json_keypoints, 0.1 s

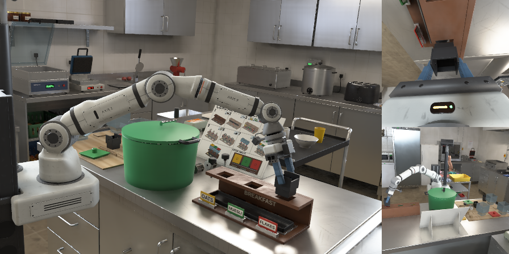R 618 -563 177, 6 -41 -91, 99 14 0, 58. Base. Camera -387 -1312 641, 60 76 -25, 79 -61 5
{"arm": {"points": [610.8, -513.6, 286.0, 579.3, -568.5, 176.9, 656.1, -557.4, 176.8]}, "base": [0.0, 0.0, 0.000]}

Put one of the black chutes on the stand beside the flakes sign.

{"arm": {"points": [611.7, -514.3, 280.7, 585.1, -568.5, 171.6, 652.1, -558.8, 171.5]}, "base": [0.1, 0.0, 0.000]}
